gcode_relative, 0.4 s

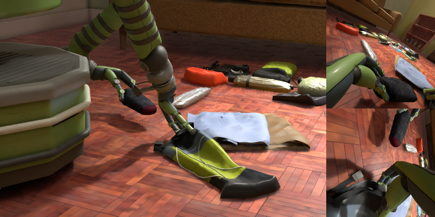R 474 345 35, 58 0 -82, -47 82 -33, 57, tips 3 -22 141, 23 50 144, 6 50 144. L 214 518 73, 77 -35 -53, -41 -91 0, 32, tips 12 -10 146, 24 -56 145, 6 -57 146. Camera 948 -1071 552, -34 89 -29, 93 37 3

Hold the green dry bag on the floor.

T1 G91 G1 X-0.3 Y-1.1 Z1.5 A0.0 B0.0 C0.0 S58.0
T2 G91 G1 X0.0 Y0.0 Z0.0 A0.0 B0.0 C0.0 S16.6
